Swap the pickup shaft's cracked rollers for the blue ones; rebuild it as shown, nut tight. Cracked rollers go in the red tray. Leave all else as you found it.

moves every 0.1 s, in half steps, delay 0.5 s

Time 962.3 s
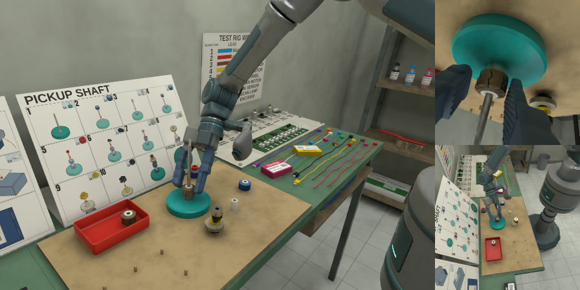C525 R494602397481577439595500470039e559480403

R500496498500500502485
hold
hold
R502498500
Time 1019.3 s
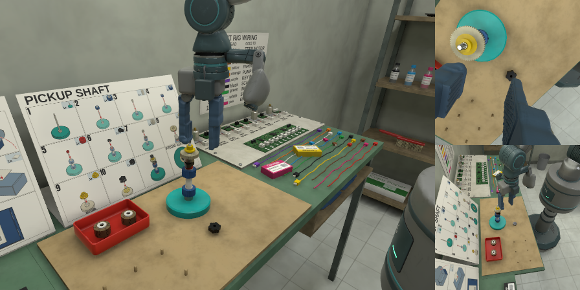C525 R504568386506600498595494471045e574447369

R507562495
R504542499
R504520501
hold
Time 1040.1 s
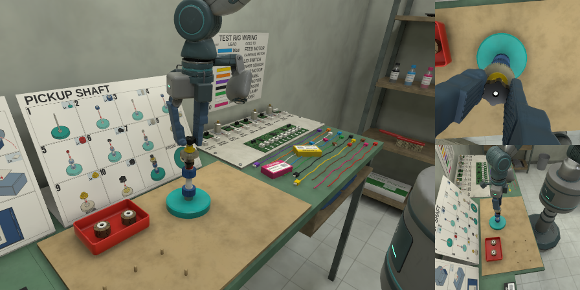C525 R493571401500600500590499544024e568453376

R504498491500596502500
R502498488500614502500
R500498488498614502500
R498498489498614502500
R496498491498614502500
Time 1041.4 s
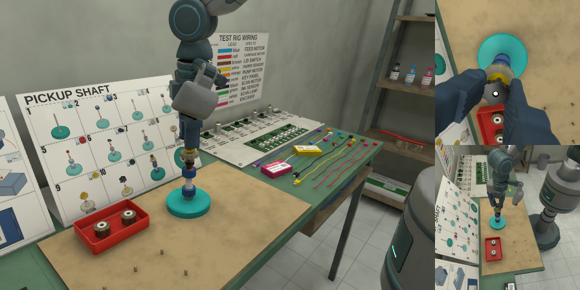C525 R492571397501600500536500407024e567454374

R498498510500614502500
R500498510500614502500
R502498511500614502500
R504498511500614502500
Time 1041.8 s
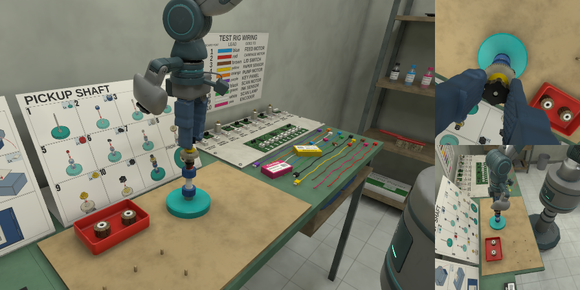C525 R489571397501600500442501419024e566455374

R506498511500614502500
R508498510500614500500
R511498508500614500500
R513498507500616500500
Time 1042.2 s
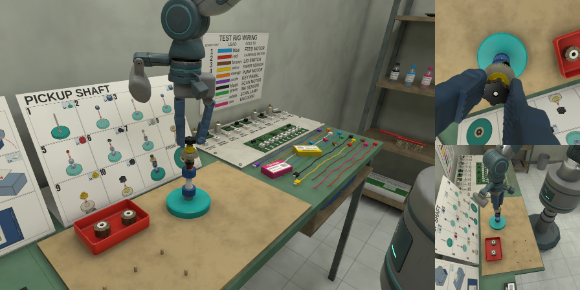C525 R488571400501600500400500492024e565456375

R513498505500616500500
R514498503500606500500
R508498500500564500500
R504498499500522500500
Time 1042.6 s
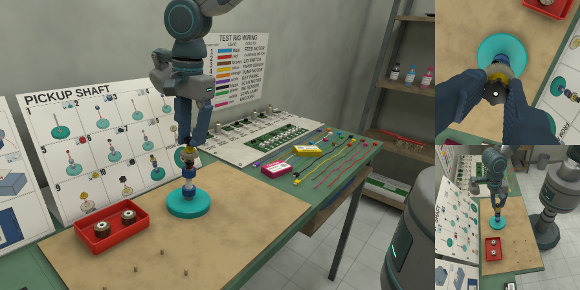C525 R489571402500600500430500571024e565456377

hold
hold
R502498500500500500514
hold
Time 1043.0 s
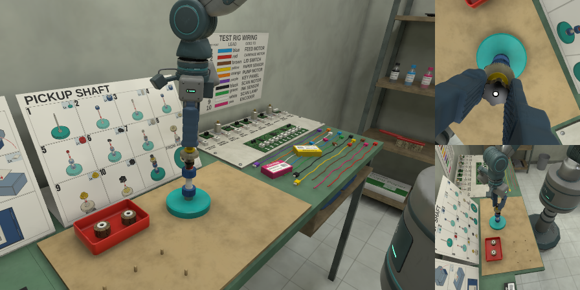C525 R491571403500600500496500600024e567455377

hold
hold
R502498500500496500500
R499498504500480500500
R496498509500460500500
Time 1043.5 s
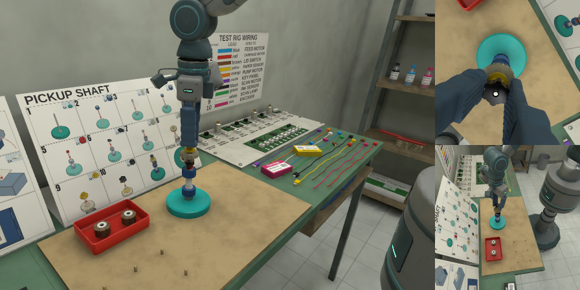C525 R491571403500600500506500600024e567455377

R491498506500426500500
R488498498500398500500
R488498489500386500500
R490496488500384500500
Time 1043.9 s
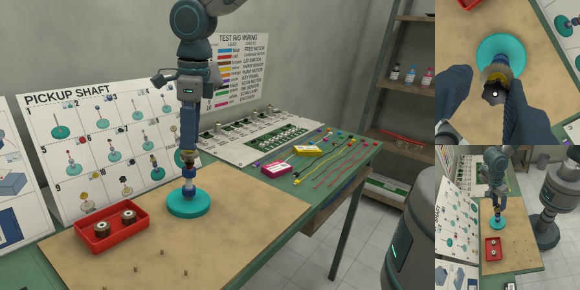C525 R491571403500600500505500600038e567455377

R493496484500384500500
R495498483500384500500
R500498482500384500500
R504496482500384502500
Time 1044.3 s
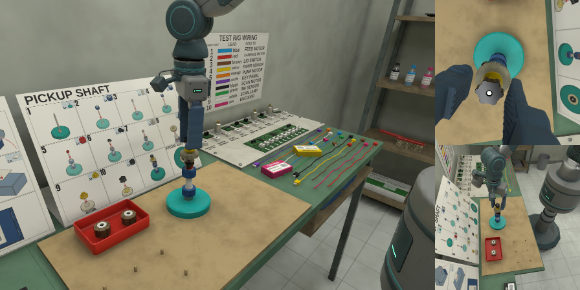C525 R488572404500600500454500589038e565457377

R507496483500384502500
R511498484500384500500
R515498487500384500500
R517496489500384500500
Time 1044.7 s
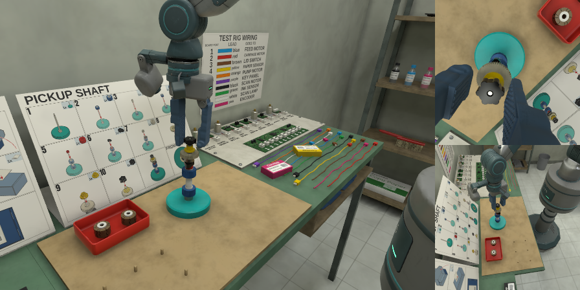C525 R486571401501600500405501531038e564458376

R520496494500384500500
R521498498500384500500
R522498502500384498500
R519496506502384498500
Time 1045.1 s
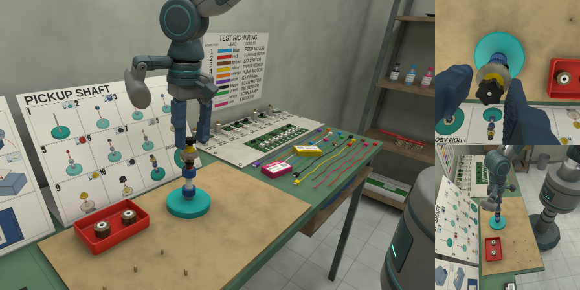C525 R487571397500600500416500446038e565456374

R519498508500384500500
R516498511500384500500
R513498515500384498500
R511498518502384498500
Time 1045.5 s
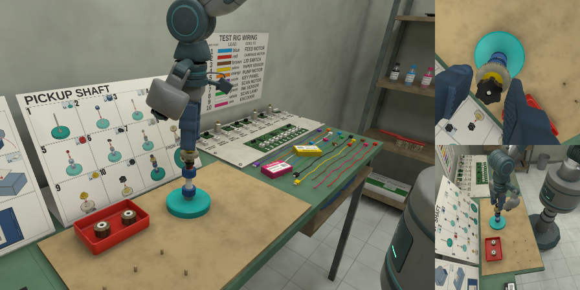C525 R490571395500600500489500401038e567454373

R506498520502384500500
R503496517500388500500
R496496511500412498500
R493498505500444500479
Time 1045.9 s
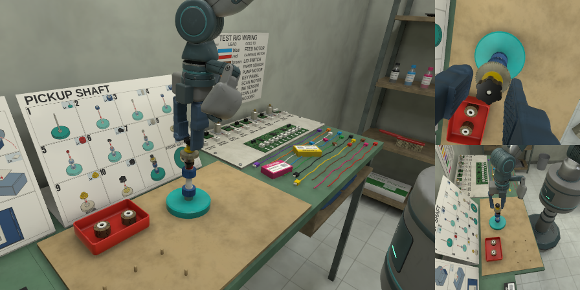C525 R494571397499600500578500437038e569452374

R494498501502472500500
R498496500
hold
hold
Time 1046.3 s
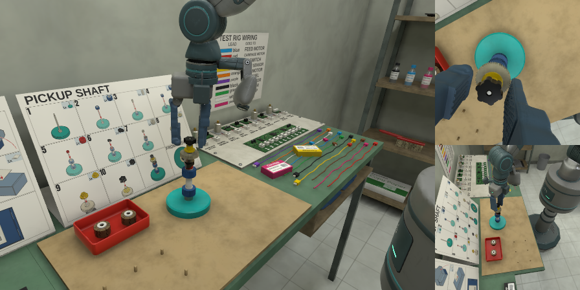C525 R495571401500600500598500519038e569452376

hold
hold
R502498498500500502504
hold
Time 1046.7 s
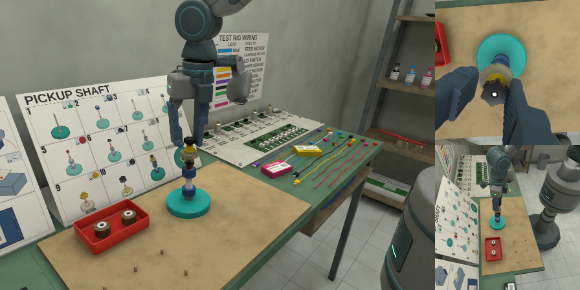C525 R493571401500600500589500545025e568453376

hold
R505498495498548502500
R506498491498598502500
R502498488500614502500
R500498488500614502500
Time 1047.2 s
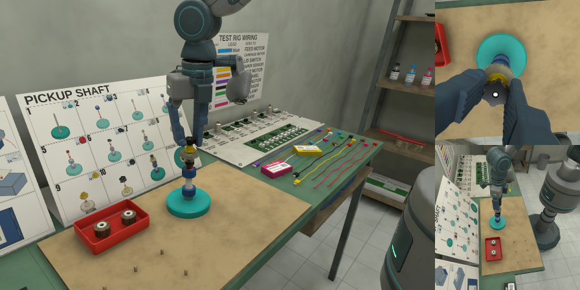C525 R493571401500600501590499544024e568453376

R498498489498614502500
R496498491498614502500
R493498493498614502500
R493498494498614502500
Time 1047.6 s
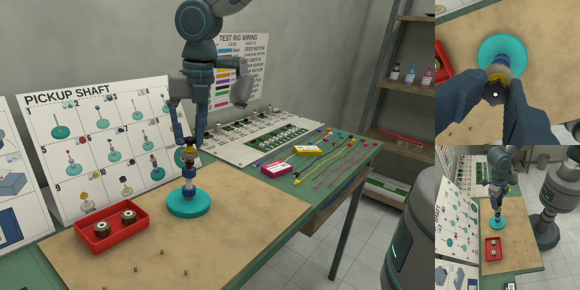C525 R494571400500600500600500510024e568453375

R493498496500614502500
R492498498500614502500
R491498502500614502500
R491498504500614502500
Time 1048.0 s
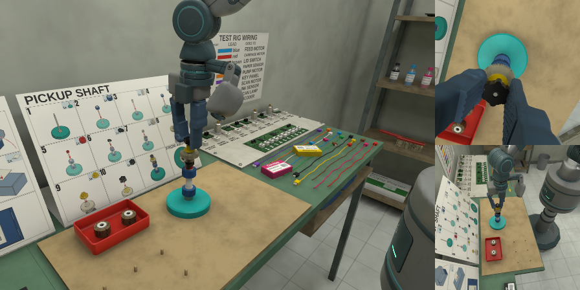C525 R493572398500600500572500430024e568453374

R493498507500614502500
R494498509500614502500
R496498509500614502500
R500498512502614502500
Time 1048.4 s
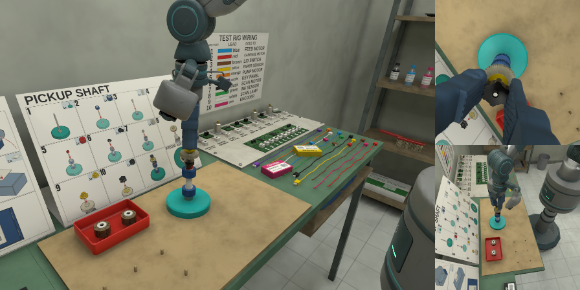C525 R490572397501600500493500400024e566454374

R502498513502614502500
R504498511502614502500
R506498511502616502500
R508498510500616502500
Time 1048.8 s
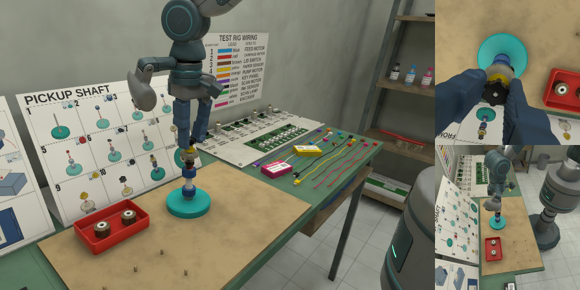C525 R488572398501600500419501441024e565456375

R511498508500614502500
R513498507500614500500
R513498505500614500500
R514498503500606500500
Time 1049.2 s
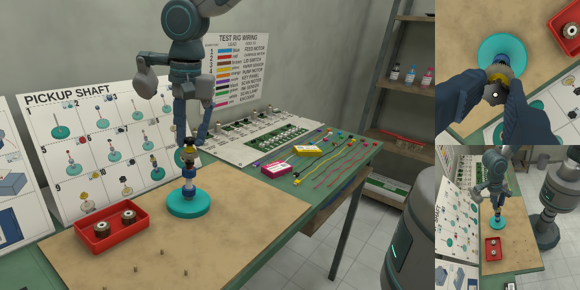C525 R488572401501600500403501524024e565457376

R510498500500566500500
hold
hold
hold
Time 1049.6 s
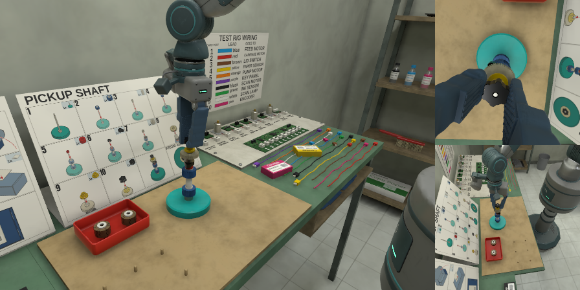C525 R489572402500600500447500585024e566456377

R504498501500500500514
hold
hold
hold
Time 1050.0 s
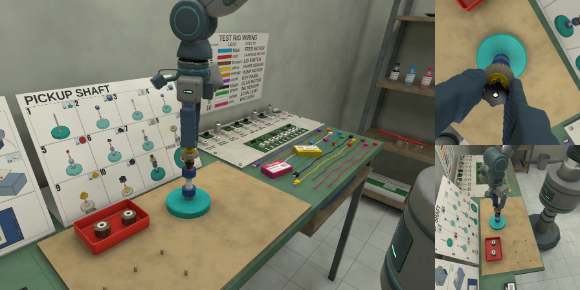C525 R491572403500600500506500600024e567455377

R500498502500490500500
R496496507500472500500
R492496509500442500500
R489496502500410500500
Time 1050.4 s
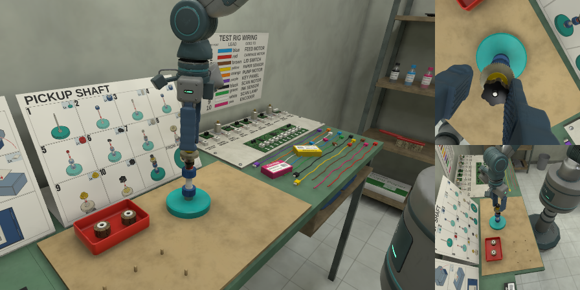C525 R491572403500600500506500600038e567455377

R487498493500390500500
R488498489502384500500
R491498486502384500500
R493496484500384500500
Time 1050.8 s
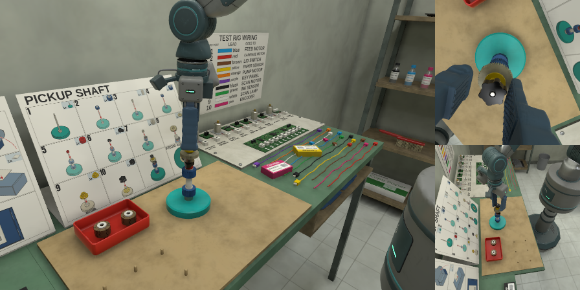C525 R490572404500600500491500600038e566456377

R497496483500382500500
R502498482500382500500
R506498481500384500500
R509498484500384500500
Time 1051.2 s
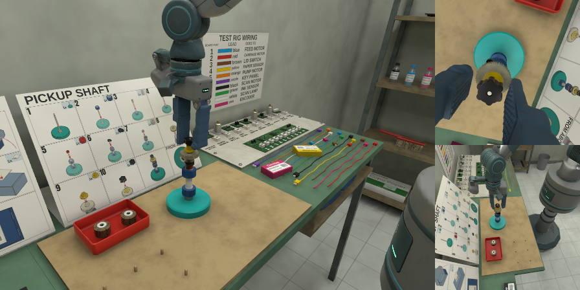C525 R487572403500600500421500561038e564457377

R513496486500384500500
R517496487500384500500
R518496491500384500500
R519498496500384500500
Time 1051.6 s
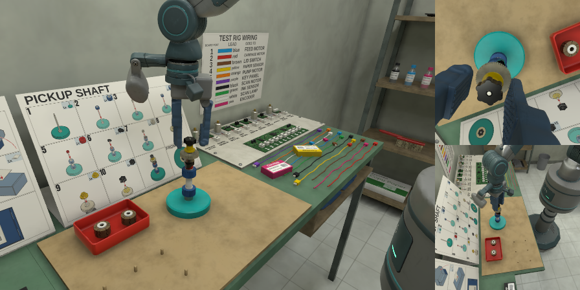C525 R486572399500600501403500476038e564457375

R522498500500384498500
R522498504500384498500
R519496506500384498500
R516496509500384500500
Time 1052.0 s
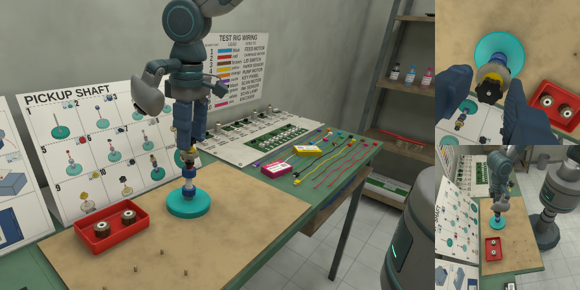C525 R489572396500600501457500410038e565455373

R516498513500384500500
R513498517500384498500
R509498518502384498500
R504498519502384500500
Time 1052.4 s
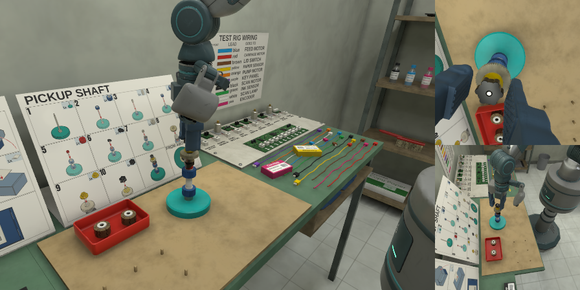C525 R493572396500600500543500410038e568453373

R499498514500400500500
R494496507500428500500
R493498503502460500479
R496498501502484500500
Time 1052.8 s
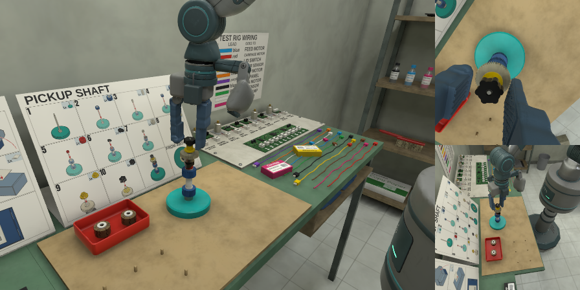C525 R495572399500600500597500477038e569452375

R498496500
hold
hold
hold
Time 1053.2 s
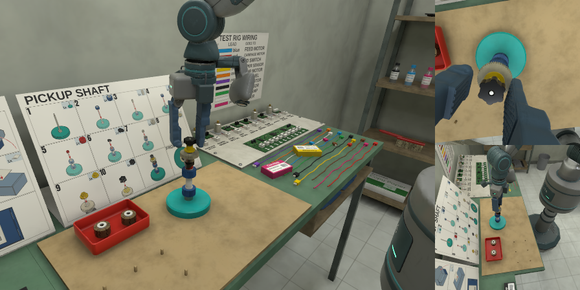C525 R494572401500600500591500541038e569453376

hold
R505496495500544502504
R506496491500590502500
R504496489500604502500
R502496490498604502500
R500496490498606502500
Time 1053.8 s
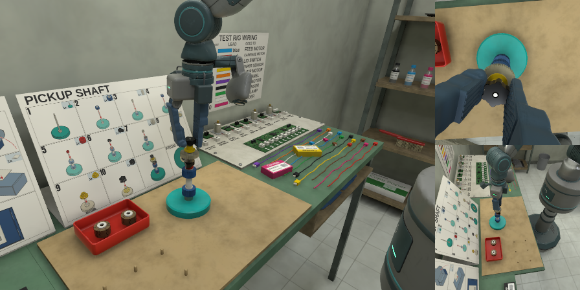C525 R493572401500600500590500545024e568453376

R498496491498606502500
R495496493498604502500
R493496494498604502500
R493496496500606502500
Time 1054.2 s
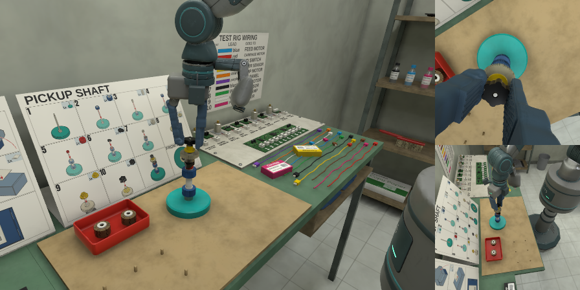C525 R494572400500600501600500503024e568453375

R492496498500606502500
R492496500500606502500
R494496501500600502500
R495496503500576502500
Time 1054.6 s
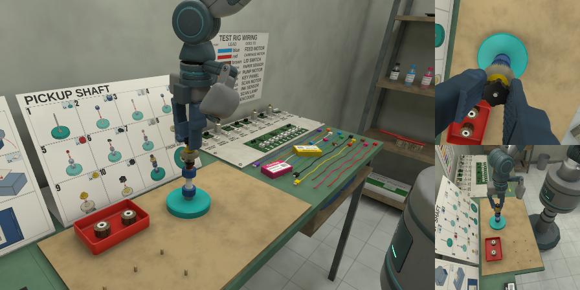C525 R493572398500600500564500423024e568453374

R498496502500550502500
R500496502500538502500
R500496502500536502500
R500496502500536502500
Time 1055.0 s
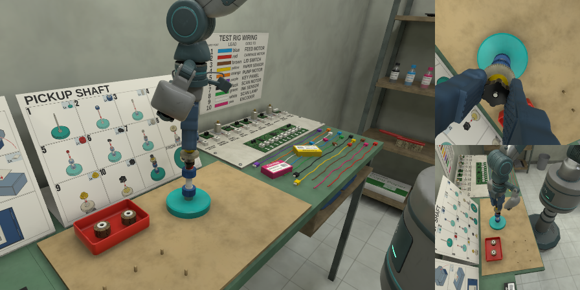C525 R490572397501600500489500401024e566455374

R500496502500536502500
R500498502500536502500
R500498502500536502500
R501500504500536502500
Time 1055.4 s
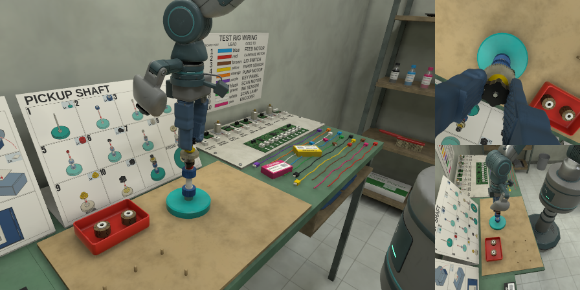C525 R489572397501600500446501416024e565455374

R501500504500536502500
R501500504500536502500
R501500504500536502500
R501500504500536502500
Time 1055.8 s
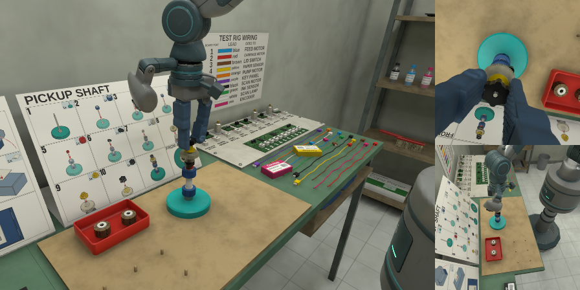C525 R488572398501600500428501431024e565456375

R501500504500536502500
R501500504500536502500
R501500504500536500500
R503500505500538500500
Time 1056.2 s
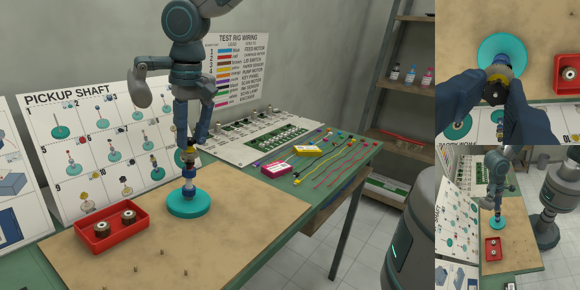C525 R488572399501600500411500454024e565456375

R503500505500536502500
R504500503500526502500
R504500503500518500500
R504500503500514500500
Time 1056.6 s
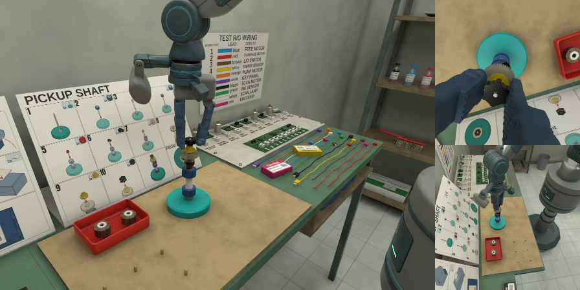C525 R488572399500600500401500483024e565457376

R504500501500512500500
R504500503500514500500
R502498500500496500500
hold
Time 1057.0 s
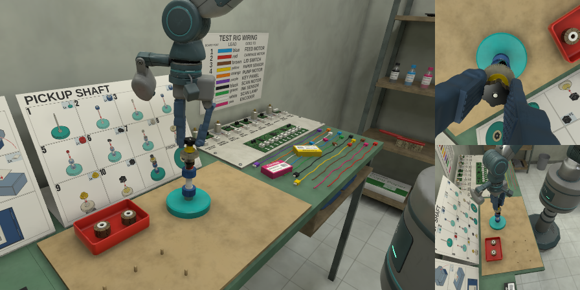C525 R488572400500600500400500507024e565457376

hold
hold
hold
R502498500500500500510
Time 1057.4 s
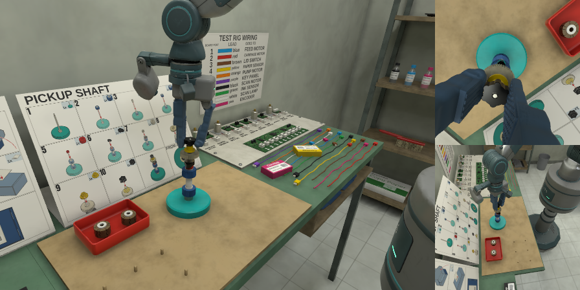C525 R488572400500600500401500516025e564457376

R502498500500500500505
hold
hold
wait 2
R504494501
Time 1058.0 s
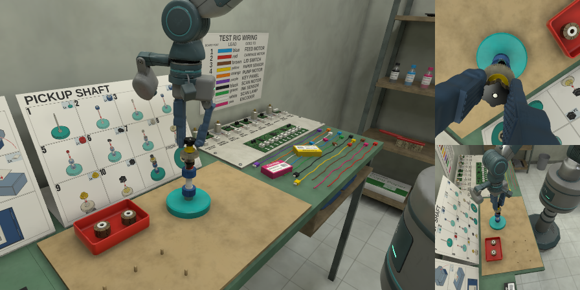C525 R488572400500600500401500513024e564457376

R502490500
R502476500500500502516
R502452500
R508432500500500500500
R517422495
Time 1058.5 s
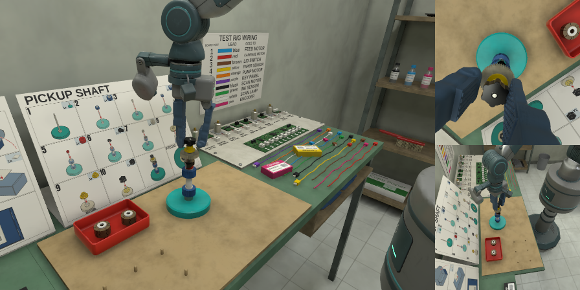C525 R487572400500600500401500512029e564457376

R530422492
R546430487
R554444484
R556460485
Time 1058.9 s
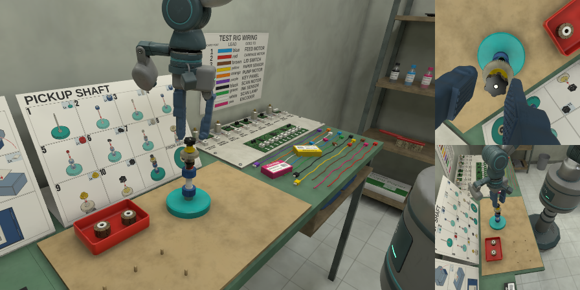C525 R487565400500600500401500512043e566455375

R543478488
R522490494
hold
hold
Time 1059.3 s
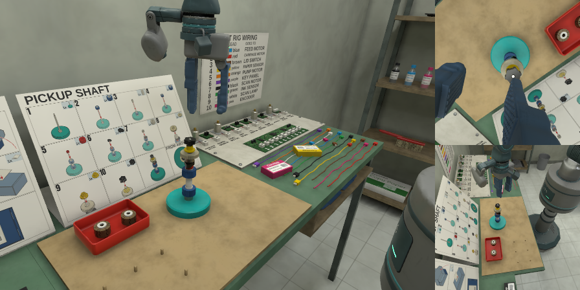C525 R495550398499600500401500512045e576446372

hold
hold
hold
R502498500
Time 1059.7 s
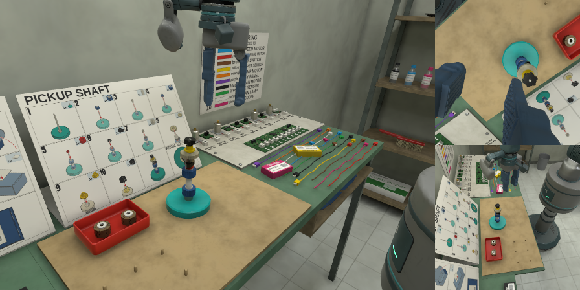C525 R502546396500600500401500512045e584440370

hold
hold
hold
hold
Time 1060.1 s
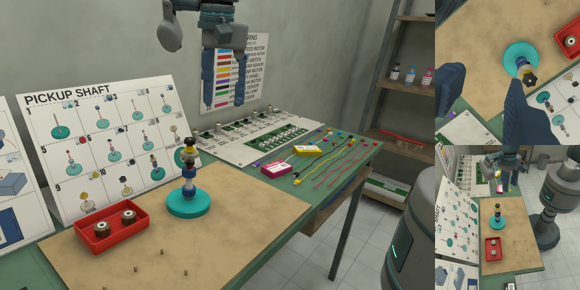C525 R502546396500600500401500512045e584441370

hold
hold
hold
hold
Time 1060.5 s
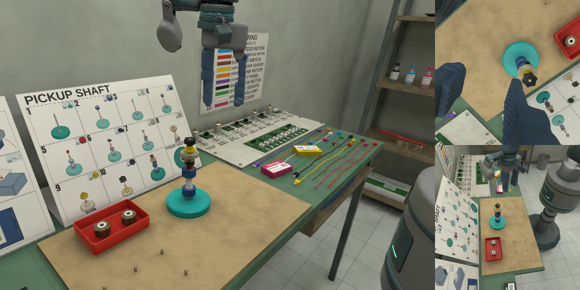C525 R502546396500600500401500512045e584441370

done
